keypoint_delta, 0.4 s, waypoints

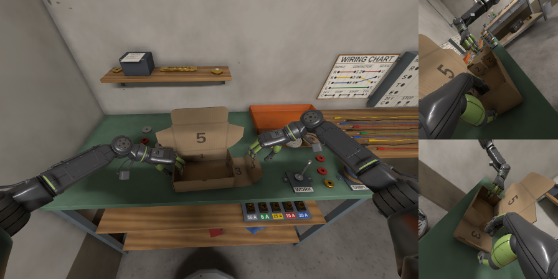R 204 497 413, -22 98 -1, -98 -22 -1, 42, tips 15 19 124, 23 76 125, 6 76 125, -10 41 66, -22 39 59. L -137 545 377, 28 96 6, -95 29 -12, 26, tips 15 -26 124, 24 -67 125, 6 -67 125, -10 -40 66, -22 -39 59. Base. Camera 595, 0 69 72, 100 0 0

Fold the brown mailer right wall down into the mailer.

R501502501495500500504502500t500502500i500497501m500498500r500500501l500500500 L500506501499500496499501496t500500500i500500500m500500500r500500503l500500500 B500500500
